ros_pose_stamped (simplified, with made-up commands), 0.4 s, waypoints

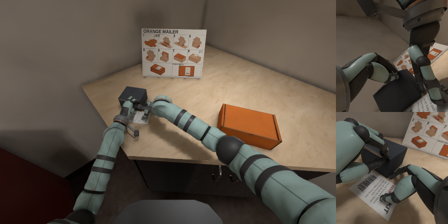R 560 129 12, -5 54 -84, 100 0 -6, 76, tips 13 8 105, 18 71 105, 3 123 91. L 580 164 75, 86 -20 -46, -45 10 -89, 0, tips 13 -34 104, 18 -47 105, 4 -48 105. Base. Head 0 45. Camera 107 1 533, 67 0 -75, 0 -100 0
right_pose: {position: {x: 0.5598, y: 0.1295, z: 0.0116}, orientation: {x: -0.685, y: -0.671, z: -0.180, w: 0.220}}
right_gripper: {position: 0.0762}
right_thumb: {thumb_x: 0.0126, thumb_y: 0.0080, thumb_z: 0.1046}
right_index: {index_x: 0.0178, index_y: 0.0707, index_z: 0.1052}
right_middle: {middle_x: 0.0034, middle_y: 0.1229, middle_z: 0.0910}
left_pose: {position: {x: 0.5795, y: 0.1640, z: 0.0750}, orientation: {x: -0.532, y: 0.669, z: -0.408, w: 0.322}}
left_gripper: {position: 0.0003}
left_thumb: {thumb_x: 0.0130, thumb_y: -0.0343, thumb_z: 0.1044}
left_index: {index_x: 0.0177, index_y: -0.0465, index_z: 0.1047}
left_middle: {middle_x: 0.0036, middle_y: -0.0477, middle_z: 0.1049}
base: {forward: 0.0000, left: 0.0000, turn_left: 0.000}
head: {pan: 0.001, tilt: 0.780}

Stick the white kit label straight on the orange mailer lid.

right_pose: {position: {x: 0.5586, y: 0.1297, z: 0.0124}, orientation: {x: -0.685, y: -0.671, z: -0.180, w: 0.220}}
right_gripper: {position: 0.0763}
right_thumb: {thumb_x: 0.0126, thumb_y: 0.0079, thumb_z: 0.1046}
right_index: {index_x: 0.0174, index_y: 0.0703, index_z: 0.1053}
right_middle: {middle_x: 0.0034, middle_y: 0.1223, middle_z: 0.0916}
left_pose: {position: {x: 0.5746, y: 0.1675, z: 0.0807}, orientation: {x: -0.532, y: 0.668, z: -0.408, w: 0.323}}
left_gripper: {position: 0.0000}
left_thumb: {thumb_x: 0.0151, thumb_y: -0.0549, thumb_z: 0.0946}
left_index: {index_x: 0.0173, index_y: -0.0376, index_z: 0.1010}
left_middle: {middle_x: 0.0035, middle_y: -0.0430, middle_z: 0.1022}
base: {forward: -0.0001, left: -0.0001, turn_left: 0.000}
